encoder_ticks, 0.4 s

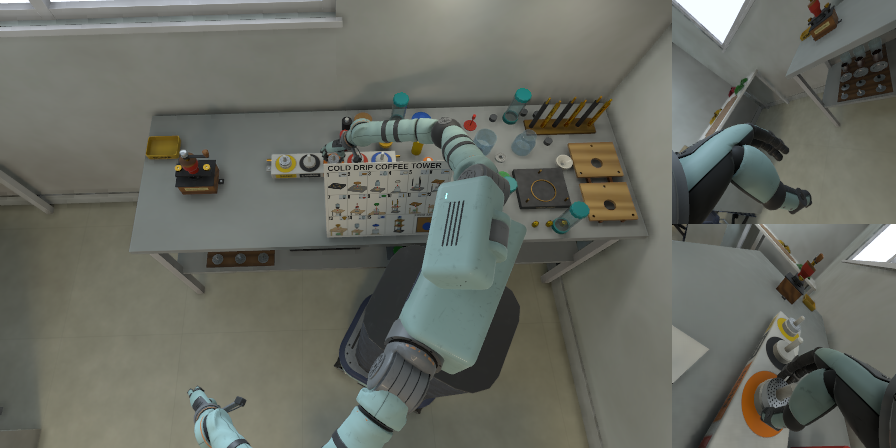R joints 32 56 -49 66 83 -33 1, 523 -395 60, 0 0 -100, 96 28 0, 37, tips 13 15 104, 18 65 105, 3 65 105. L joints 14 80 -38 89 85 -31 12, 435 492 141, 0 0 -100, -99 13 0, 51, tips 13 -8 105, 18 -71 106, 4 -71 105. Torso joints 349. Base. Camera 104 343 1419, 20 -35 -92, -88 -47 -1
2417,2682,1486,2803,2991,1670,2054,37,13,15,104,18,65,105,3,65,105,2211,2960,1615,3060,3019,1691,2185,51,13,-8,105,18,-71,106,4,-71,105,349,0,0,2048

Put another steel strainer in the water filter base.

2417,2683,1487,2804,2994,1668,2054,50,13,8,104,18,71,105,3,70,105,2211,2960,1615,3060,3019,1691,2184,51,13,-8,105,18,-72,106,4,-71,105,349,0,0,2048
